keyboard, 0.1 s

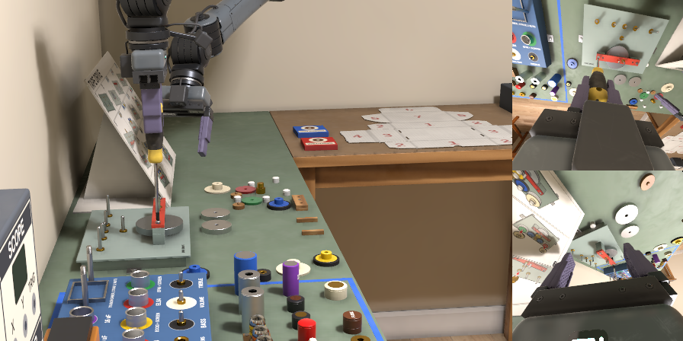R -160 398 1583, -12 84 -53, 97 -1 -22, 90. L -172 294 1337, 1 100 0, -5 0 100, 31. Base. Camera 526, 0 27 96, 100 2 0

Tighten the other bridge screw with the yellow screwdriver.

L> d1 q11 x31
